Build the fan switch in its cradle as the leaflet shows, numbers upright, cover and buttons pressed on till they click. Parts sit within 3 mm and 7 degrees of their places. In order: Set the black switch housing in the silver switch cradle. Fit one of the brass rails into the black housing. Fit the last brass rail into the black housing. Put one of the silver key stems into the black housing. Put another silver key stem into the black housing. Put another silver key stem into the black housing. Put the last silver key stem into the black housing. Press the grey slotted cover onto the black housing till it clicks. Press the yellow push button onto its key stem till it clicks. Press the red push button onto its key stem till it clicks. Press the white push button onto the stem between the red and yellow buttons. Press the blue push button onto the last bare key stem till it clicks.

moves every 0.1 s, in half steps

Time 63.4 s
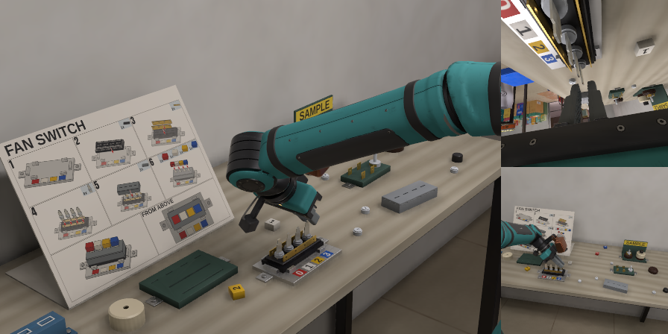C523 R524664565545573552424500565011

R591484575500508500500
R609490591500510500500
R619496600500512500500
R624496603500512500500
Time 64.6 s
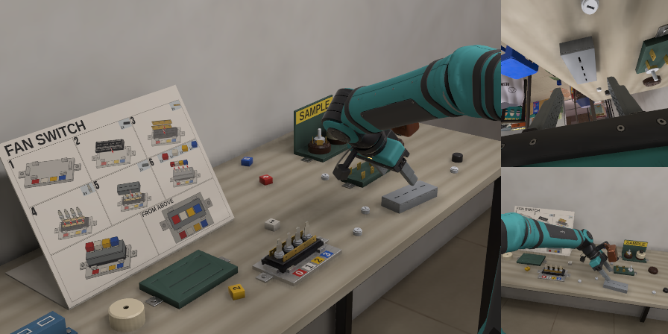C523 R575663609552574543436500577066

R552536541
R527528520501502498500
R512518507
hold
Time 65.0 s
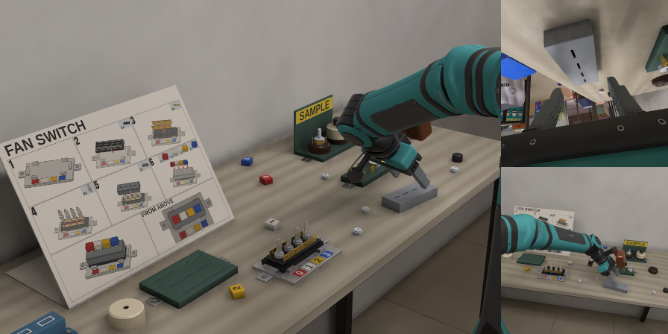C523 R581668615553573543437500578066

hold
hold
hold
R501510498
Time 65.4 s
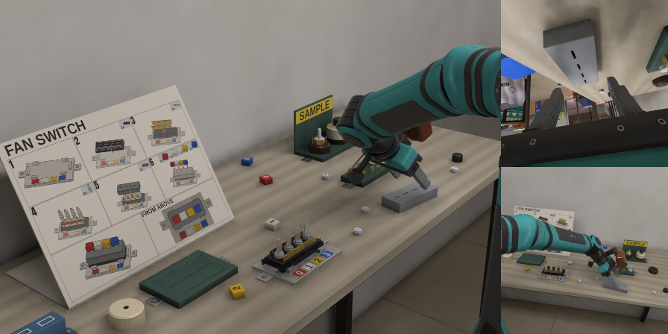C523 R582668615553573543437500578066

R501522498
R501538498
R501544498
R500540497
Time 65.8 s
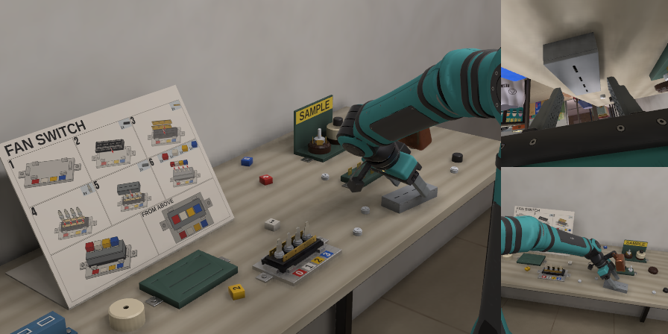C523 R582674615553573543437500578066

R500530497
hold
hold
hold
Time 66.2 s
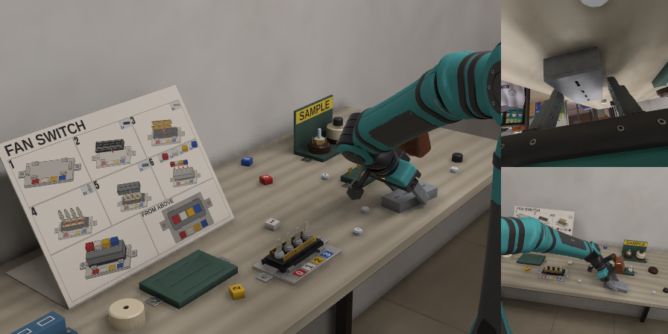C523 R581677615553573543437500578066

R501498498502500501460
R501498498500500500460
R501498498500500500460
R501498498500500500490
R500494497500500500490
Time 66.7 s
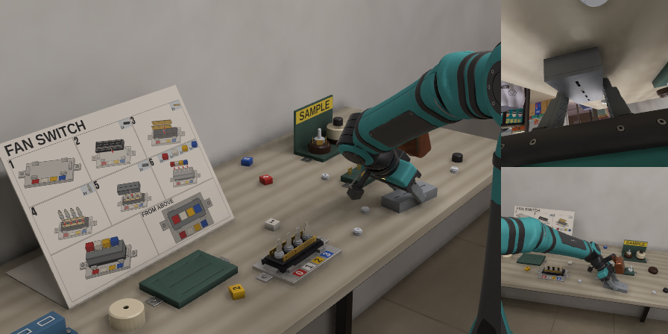C523 R582677615553573543437500578049

R500478497500500500490
R497456495
R489426486
R475406474502498501500
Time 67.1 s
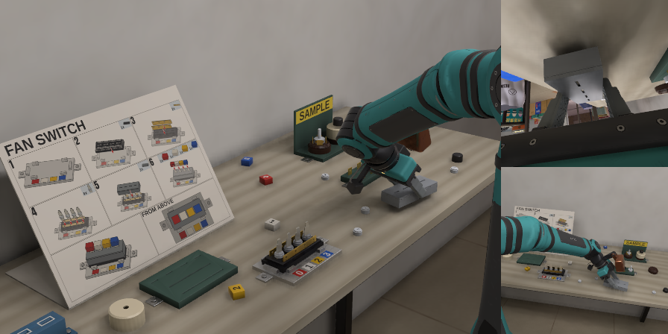C523 R581672615553573543437500578049

R449406451502496501500
R423418430500494500500
R403446410500492500500
R389468399500492500500
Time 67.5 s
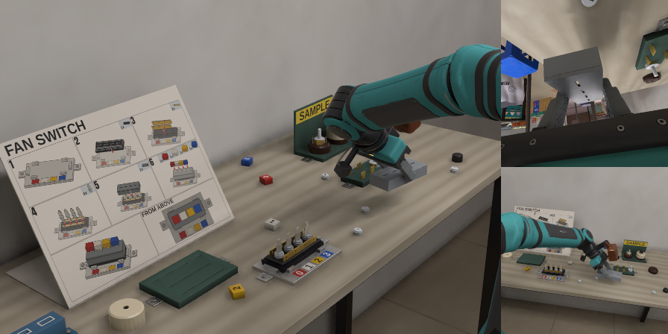C523 R572660606552573544435500576049

R384488396499490502500
R382496392499490502500
R382500392499490501500
R381498390499490501500
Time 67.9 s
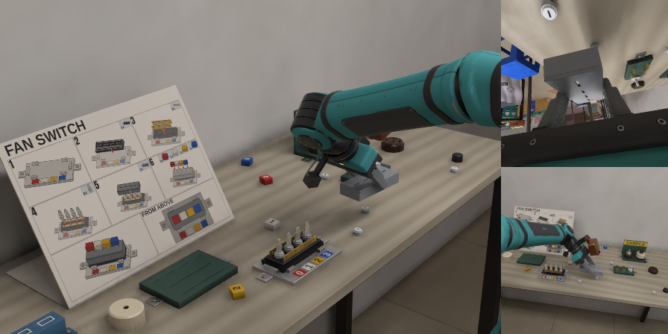C523 R554658590550573547431500573049

R381500390499490501500
R380500391499490501500
R381502393499490501500
R382500394499490501500
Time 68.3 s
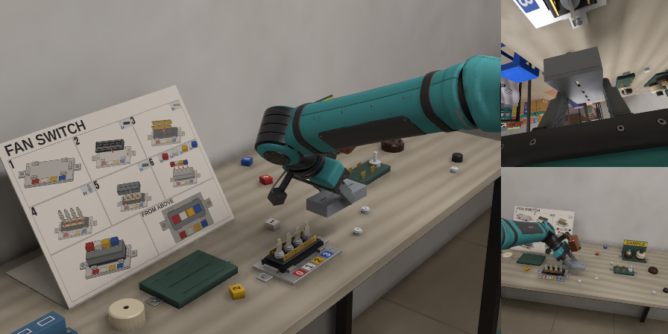C523 R536658574547573550428499569049

R389502398499492501500
R400506407497492500500
R422512428
R444518448
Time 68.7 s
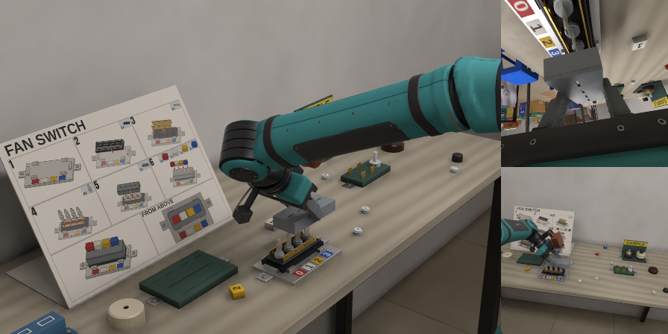C523 R521658561545573551425500566049

R468516469500498500500
R484510485
hold
hold
